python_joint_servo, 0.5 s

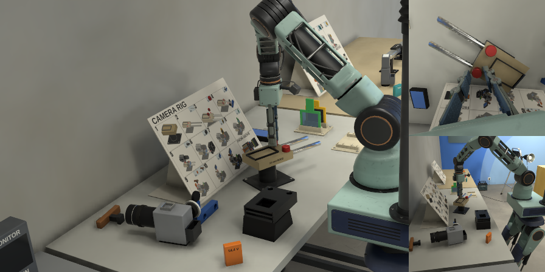R joints -5 44 -52 99 41 57 -82, 465 -264 126, 1 0 -100, -35 94 0, 34. Torso joints 416. Base. Camera -401 1293 870, 55 -75 -38, -83 -55 -10
arm.servo_j([-0.090, 0.774, -0.899, 1.731, 0.716, 0.991, -1.437])
arm.gripper.move(0.034)
torso.move(0.416)
base.move(0.000, 0.000, 0.000)

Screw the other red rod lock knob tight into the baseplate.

arm.servo_j([0.067, 0.673, -0.651, 1.727, 0.497, 0.910, -2.342])
arm.gripper.move(0.000)
torso.move(0.415)
